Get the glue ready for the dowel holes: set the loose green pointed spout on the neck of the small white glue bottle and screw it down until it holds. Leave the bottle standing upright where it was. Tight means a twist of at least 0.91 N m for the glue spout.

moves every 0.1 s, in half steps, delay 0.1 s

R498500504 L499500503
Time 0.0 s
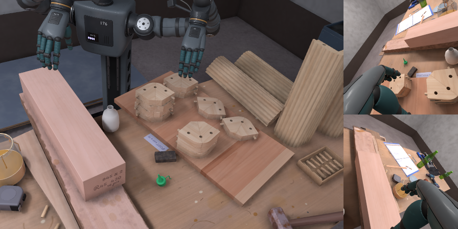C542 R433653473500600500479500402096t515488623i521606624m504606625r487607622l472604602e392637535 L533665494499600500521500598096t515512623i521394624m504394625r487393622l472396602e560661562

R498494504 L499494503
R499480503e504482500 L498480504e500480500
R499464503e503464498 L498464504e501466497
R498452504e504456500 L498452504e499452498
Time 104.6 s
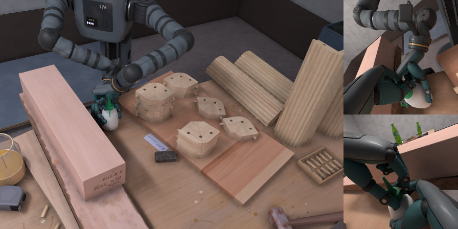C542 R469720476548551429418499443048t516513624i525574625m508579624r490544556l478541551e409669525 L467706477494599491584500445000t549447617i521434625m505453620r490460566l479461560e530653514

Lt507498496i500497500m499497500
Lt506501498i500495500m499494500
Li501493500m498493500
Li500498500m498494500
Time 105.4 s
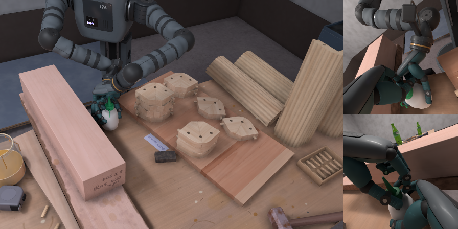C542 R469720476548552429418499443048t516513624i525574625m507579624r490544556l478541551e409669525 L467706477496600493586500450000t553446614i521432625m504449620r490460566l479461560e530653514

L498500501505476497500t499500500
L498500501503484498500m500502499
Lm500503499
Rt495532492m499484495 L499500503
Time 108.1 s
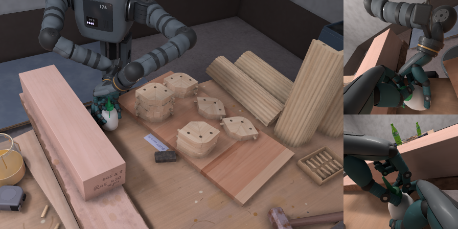C542 R469720476548552429417499444048t517514624i525574625m508579624r490544556l478541551e409670525 L467706477498600496593500463000t541455619i521432625m504450620r490460566l479461560e532651515

hold
hold
hold
L501502502t474501503i503502500m503494505
L500502504t473500503i503504500m503496505
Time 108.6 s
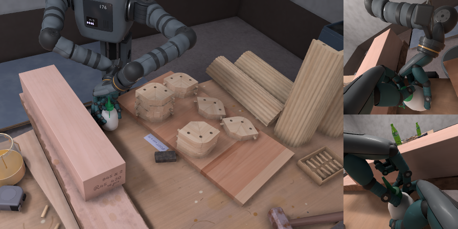C542 R469720476548552429417499444048t517513624i525574625m508579624r490544556l478541551e409670525 L466706477498600496593500463000t542457621i521433625m504451621r490460566l479461560e532651515

Li502504500m502497504
L501504506i500505500m501494503
Lt472501502i500505500
Li500501500m501495502
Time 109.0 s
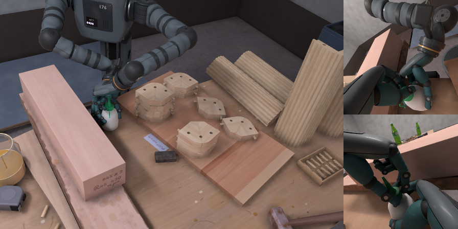C542 R469720476548552429417499444048t517513624i525574625m508579624r490544556l478541551e409670525 L466705477498600495593500463000t543457622i524437626m505450623r490460566l479461560e532651515

Lt475490498i499506498m501501500r500500499l500500499
Lt477478493i498511496m500506498r500500497l501500497
Lt479470487i498516494m500510495
Li498515494r500500497l501499497
Lr500500497l501499497
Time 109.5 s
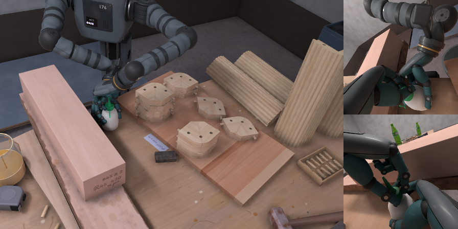C542 R469720476548552429417499444048t516513624i525574625m508579624r490544556l478541551e409670525 L466705477498600494593500463000t543455621i524438625m505451623r490460563l479461557e533651516

hold
Lt496503503i500496499m502492504r500500498l500500498
Lt515527507i500494500m503488506
Lt516533507i499494500m502487506
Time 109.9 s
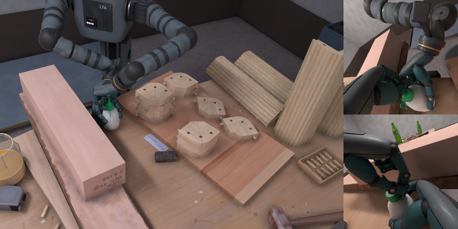C542 R470720477549551430418500443048t518513624i525574625m508578624r490544556l478541551e409670525 L466706477496600493593501462000t537440615i524440624m507453622r490460560l479460554e533651516

Lt517533504i499494499m502487505
Lt516528498i501493500
Lt510500497i500493501m498501499
Lt503488498i499495502m497505498
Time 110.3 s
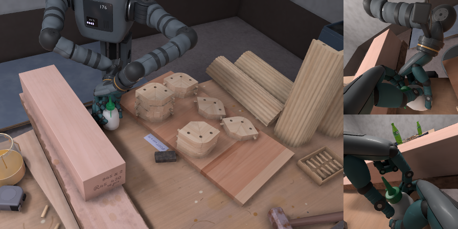C542 R470720477549551429418500443048t517513624i525574625m508578624r490544556l478541551e409670525 L467706478498600495593500462025t558475620i523432623m509438628r491460560l479460554e533651516

Lt496484499i498498501
Lt495491500m498502499
Lt496497500i499501500m498501499
Lm498500499
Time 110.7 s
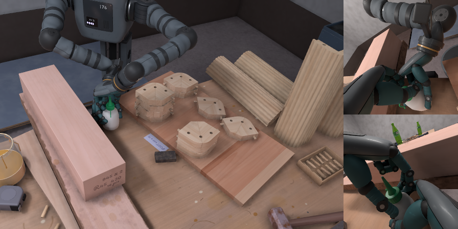C542 R470720477549551429418499443048t517513624i525574625m508578624r490544556l478541551e409670525 L467706478498600495593500462013t559463618i522427625m506443626r491460560l479460554e532651515

hold
hold
Lt491509503i499498500m500493500
Lt493514502m500493499
